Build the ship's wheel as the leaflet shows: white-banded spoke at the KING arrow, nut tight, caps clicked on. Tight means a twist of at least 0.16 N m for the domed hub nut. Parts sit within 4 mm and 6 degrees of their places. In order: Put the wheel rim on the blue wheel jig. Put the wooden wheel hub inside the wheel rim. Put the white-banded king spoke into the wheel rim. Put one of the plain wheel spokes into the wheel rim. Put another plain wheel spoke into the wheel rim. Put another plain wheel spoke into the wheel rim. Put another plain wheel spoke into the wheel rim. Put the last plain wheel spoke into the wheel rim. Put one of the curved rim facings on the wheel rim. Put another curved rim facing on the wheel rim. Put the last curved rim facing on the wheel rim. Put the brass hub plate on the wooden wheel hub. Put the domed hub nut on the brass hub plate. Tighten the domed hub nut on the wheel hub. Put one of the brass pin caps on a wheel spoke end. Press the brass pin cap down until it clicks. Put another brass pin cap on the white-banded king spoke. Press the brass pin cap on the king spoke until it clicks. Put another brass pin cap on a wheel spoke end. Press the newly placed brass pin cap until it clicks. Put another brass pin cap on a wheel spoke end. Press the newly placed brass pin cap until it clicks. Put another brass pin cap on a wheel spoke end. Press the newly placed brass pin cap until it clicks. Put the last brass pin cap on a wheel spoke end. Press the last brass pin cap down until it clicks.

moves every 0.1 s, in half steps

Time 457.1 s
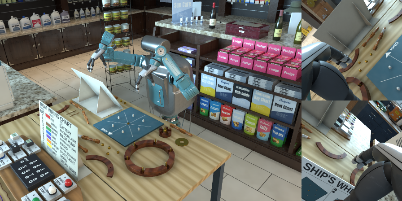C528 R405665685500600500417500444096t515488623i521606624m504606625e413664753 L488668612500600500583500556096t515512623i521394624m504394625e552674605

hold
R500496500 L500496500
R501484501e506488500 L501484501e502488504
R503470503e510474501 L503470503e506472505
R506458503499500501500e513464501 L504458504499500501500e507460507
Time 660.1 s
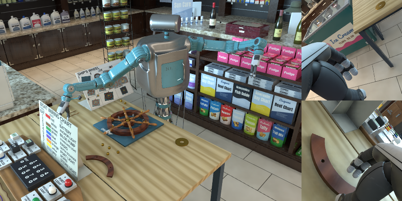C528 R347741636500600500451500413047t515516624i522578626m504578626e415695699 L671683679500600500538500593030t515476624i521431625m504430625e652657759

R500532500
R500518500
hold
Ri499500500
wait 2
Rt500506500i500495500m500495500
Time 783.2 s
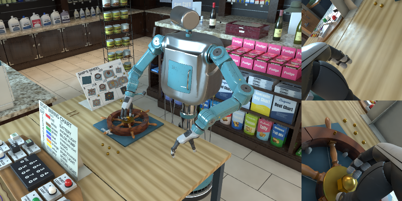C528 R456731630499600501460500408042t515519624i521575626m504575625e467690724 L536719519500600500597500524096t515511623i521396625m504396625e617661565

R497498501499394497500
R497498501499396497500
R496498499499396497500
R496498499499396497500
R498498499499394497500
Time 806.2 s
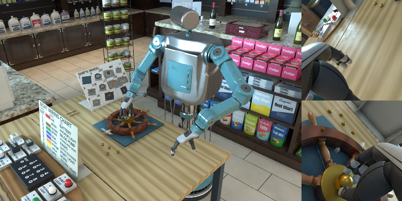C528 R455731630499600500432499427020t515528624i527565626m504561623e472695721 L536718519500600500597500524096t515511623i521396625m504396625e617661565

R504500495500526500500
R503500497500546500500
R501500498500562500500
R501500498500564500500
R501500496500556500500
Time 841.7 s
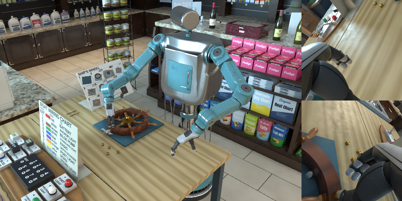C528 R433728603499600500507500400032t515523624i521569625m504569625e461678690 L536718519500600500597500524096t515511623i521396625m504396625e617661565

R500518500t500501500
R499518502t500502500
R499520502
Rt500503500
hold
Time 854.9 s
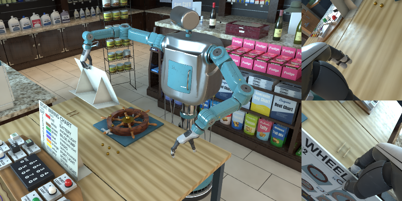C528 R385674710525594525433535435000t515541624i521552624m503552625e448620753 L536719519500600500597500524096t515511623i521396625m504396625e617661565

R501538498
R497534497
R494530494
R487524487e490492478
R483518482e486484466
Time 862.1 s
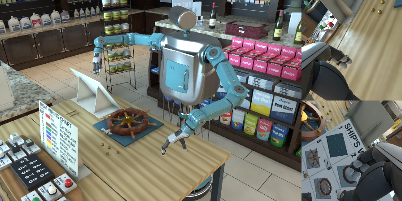C528 R398682716500600500474500403033t515523624i521571626m504571625e461640776 L520719523500600500599500517096t515511623i521396625m504396625e607661563

B515471442
B517468436
B517469436
B515472441
B512476452
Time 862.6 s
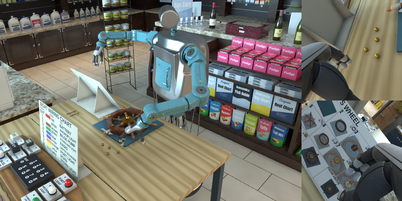C528 R393683760500600500452500412033t515523624i521571626m504571625e468640803 L466719544500600500600500494096t515511623i521396625m504396625e561661563

B509483466
B505492482
hold
hold
hold
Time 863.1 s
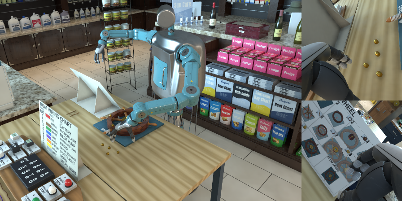C528 R393682769500600500448500414033t515523624i521571626m504571625e471640811 L456719550500600500599500489096t515511623i521396625m504396625e548661565

hold
hold
hold
hold
hold
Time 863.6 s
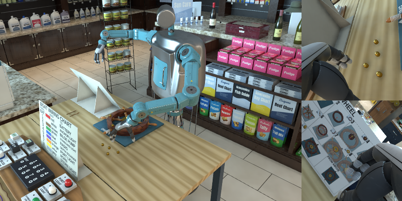C528 R393682769500600500448500414033t515523624i521571626m504571625e471640811 L456719550500600500599500489096t515511623i521396625m504396625e548661565

hold
L482500513500496500500t500494501i500505501m500503500
L463500527500492500500t500489501i500511501m500508500
L440500546500488500500t500487501i500513501m500512500
L424502559500484500500t500489500i500510500m500512500
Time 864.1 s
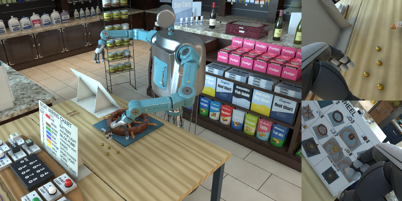C528 R393682769500600500448500414033t515523624i521571626m504571625e471640811 L447719557500600500600500496076t515498625i521409626m504406625e543663566

L416508565500482500500t500490500i500509500m500512500
L420522563500484500500t500490500i500509500m500512500
L440542546498488500500t500490500i500509500m500512500
L465560527498492500500t500491500i500509500m500512500
L484554511t500491500i500511500m500512500
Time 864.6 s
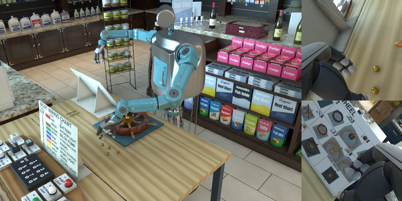C528 R393682769500600500448500414033t515523624i521571626m504571625e471640811 L432727569501600500600499507048t515485625i521421626m504423626e527669575

L496538504t500491500i500506500m500505500
L500520500t500497500i500506500m500504500
Lt500496500
L500500500t501496499i500505499m500503499
Lt500498500i500501500m500501500
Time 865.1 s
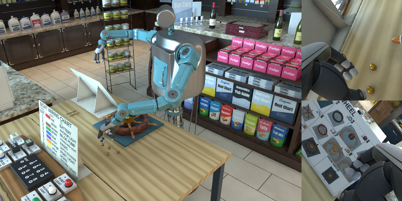C528 R393682769500600500448500414033t515523624i521571626m504571625e471640811 L431732569500600500600500507029t515476625i521432626m504431625e526671576

Lt500499500
Li500499500
L500502500
L500520500
L500538500
L502546500
L502546500500498502500
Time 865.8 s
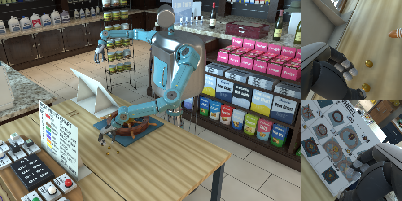C528 R393682769500600500448500415033t515523624i521571626m504571625e471640811 L431738569500600500600500507030t515476625i521431626m504431626e525673579

L500540500
L500532500
L500518500
hold
hold
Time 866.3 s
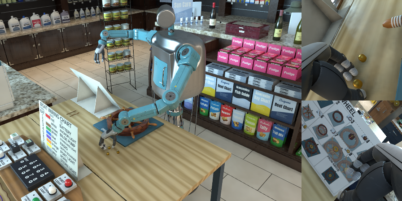C528 R393682769500600500448500414033t515523624i521571626m504571625e471640811 L431745569499600500600501508030t515476625i521431626m504431626e523676581

hold
Lt500494500i500506500m500506500
hold
Lt500493500i500506500m500506500
Lt500493500i500506500m500506500
Lt500493500i500506500m500506500
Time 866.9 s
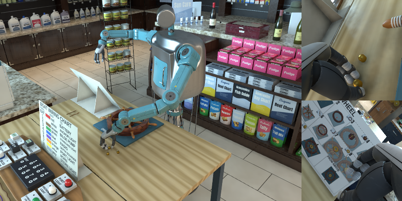C528 R393682769500600500448500414033t515523624i521571626m504571625e471640811 L431745569499600500600501508016t515470625i521440626m504440626e523676581

Lt500492499i500506499m500506499
Lt500491499i500507500m500506500
Lt500496499i500501500m500505500
Lt501494498i500502498m500500499
Lt501489496i500505497m500501498
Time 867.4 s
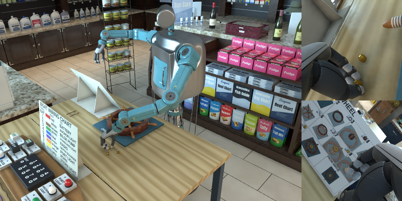C528 R393682769500600500448500414033t515523624i521571626m504571625e471640811 L431745569499600500600501508009t515468625i521443625m504444625e523676581

Lt502484495i500509497m500502498
Lt501484495i499510497m500504498
Lt501486496m500505498
L500500500
L500480500
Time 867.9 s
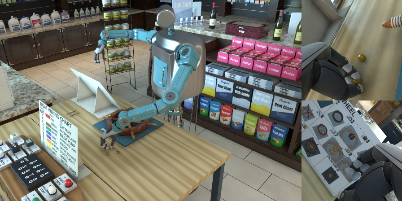C528 R393682769500600500448500415033t515523624i521571626m504571625e471640811 L431745569500600500600500508007t514465624i521443626m504444625e523676581

L500454500
L500420504e517468467
L502400512
L507404538
L513424568
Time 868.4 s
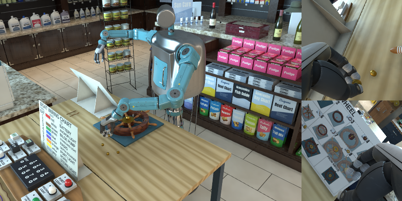C528 R393682769500600500448500414033t515523624i521571626m504571625e471639811 L433723575499600500600501508007t514465624i521443626m504444625e528669574

L516454593
L518480607502502498500
L520496613
L520500613
L518500613
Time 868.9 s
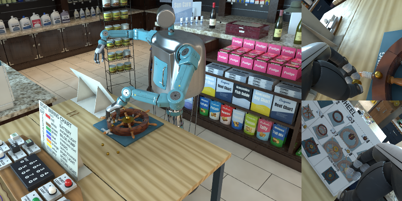C528 R393682769500600500448500414033t515523624i521571626m504571625e471639811 L438719603500600500600500507007t514465624i521443626m504444625e530673576

L520502613
L520502613
L520500613e471526537
L520500613
L520500613
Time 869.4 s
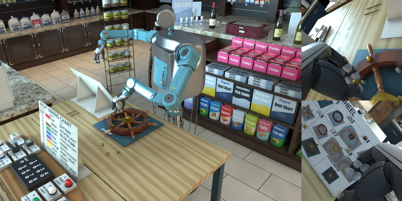C528 R393682769500600500448500414033t515523624i521571626m504571625e471640811 L443719633500600500600500507007t514465624i521443626m504444625e524681585

L521502615
L518502611
L518508603
L515514587e474518555
L510522556
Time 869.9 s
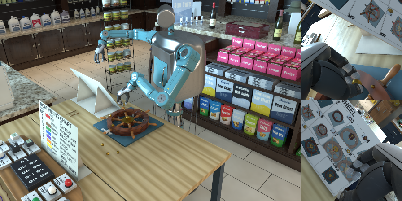C528 R393682769500600500448500414033t515523624i521571626m504571625e471640811 L448721659500600500600500507007t514465624i521443626m504444625e516688602

L505526524
L502520504
hold
hold
hold
L500502500
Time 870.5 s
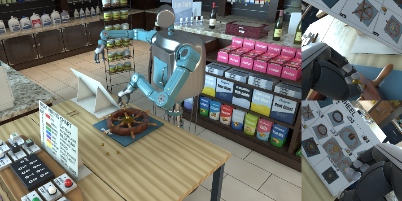C528 R393682769500600500448500414033t515523624i521571626m504571625e471640811 L448724661500600500600500507007t514465624i521443626m504444625e516689604

L500506500
L498510500
L498510500
L498510502
L500510502498500500500
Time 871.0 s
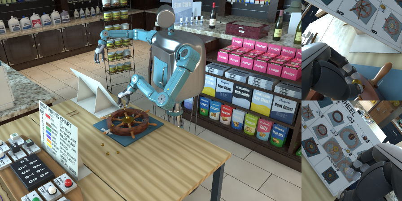C528 R393682769500600500448500415033t515523624i521571626m504571625e471640811 L448727661500600500600500507007t514465624i521443626m504444625e517690604

L500510500
L500510500
L500510500
L500510500
L500510500
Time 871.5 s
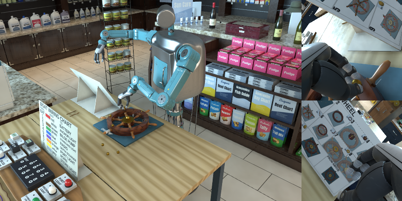C528 R393682769500600500448500414033t515523624i521571626m504571625e471640811 L448730661500600500600500507007t514465624i521443626m504444625e517691605

L500510500
L500508500t502487496i500511496
hold
hold
hold
